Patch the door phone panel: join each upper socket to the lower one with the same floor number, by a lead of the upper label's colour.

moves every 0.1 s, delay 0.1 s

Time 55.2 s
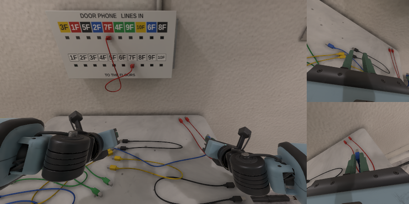C531 R557599342498545589596525490012e625545266 L465588334507560580596473512028e387534279 E502531

R490498479502482498500 L511504506501495502500
R490498479502481498500 L511505505501495502500
R491498480502481499500 L510505505501496502500
R491499480502482499500 L510505505501496503500
R491499480502482498500 L510505505501496503500
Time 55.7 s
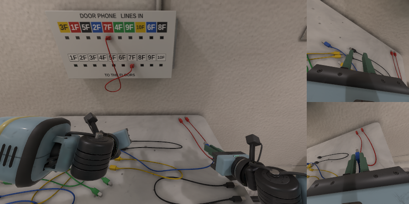C531 R553598332473542587596521519012e633545255 L470590337499559581595476519028e398536286 E502531

R491499480502482498500 L511505505501496502500
R492498481502482498500 L510505505501496502500
R493498481502481498500 L510505505501495502500
R493500481502481498500 L510506504501495503500
R493500482503482499500 L511506504500496503500
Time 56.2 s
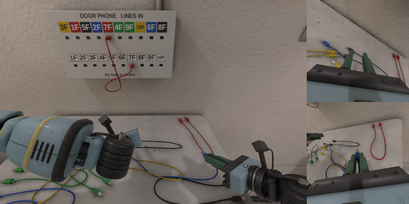C531 R548597320445541573583516554012e639544244 L476593340488556582594480527028e409538291 E502531

R493500483503482499500 L510506504500496502500
R493499483502482498500 L509505504501495502500
R494499484502482498500 L509506504501495502500
R495500484503482498500 L510506504500496502500
R494500483503482498500 L510506503500496502500
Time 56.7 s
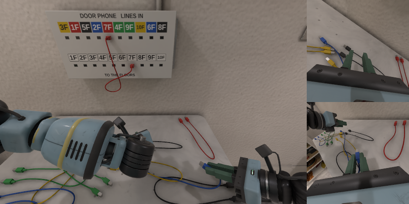C531 R544597310424540552560510580012e642543239 L482596342479555581592484535028e420540295 E502531

R494500482503482498500 L510505503500496503500
R493500482503482498500 L510505503500496503500
R493499481502482498500e500503502 L510505503500496502500e520501502
R493499480502482498500 L510505503500496502500e522503502
R494500478502482498500 L509504502500495503500
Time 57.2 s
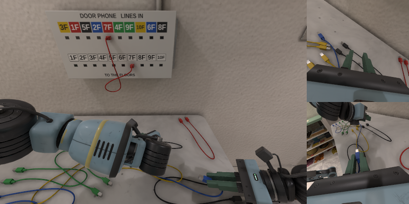C531 R541597300412541526530503595012e641543239 L487599344470554579590489542028e431543297 E502531

R493500478503482498500 L510505502500496503500
R492499478503482498500 L510505503500496503500
R491499476502482498500 L509505502499496503500
R491499475502482498500 L510504502499496502500
R491499474502481497500 L510504503499496502500
